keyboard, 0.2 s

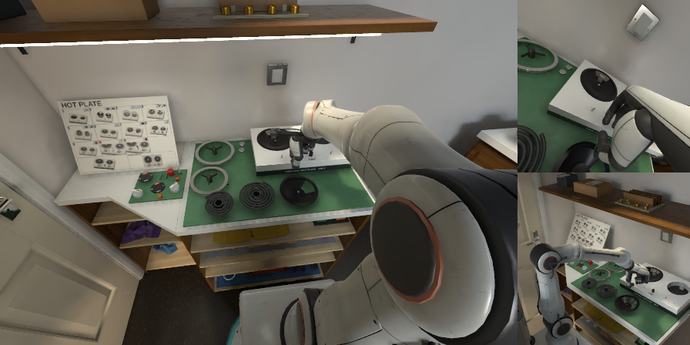R 134 523 570, -2 100 -3, 4 3 100, 5, tips 24 48 154, 25 86 157, 9 62 105, -14 57 94, -30 55 84. Base. Head -7 46. Camera 631, 0 72 70, 100 0 0

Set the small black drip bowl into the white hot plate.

> d9 f7 s33 e9 x1
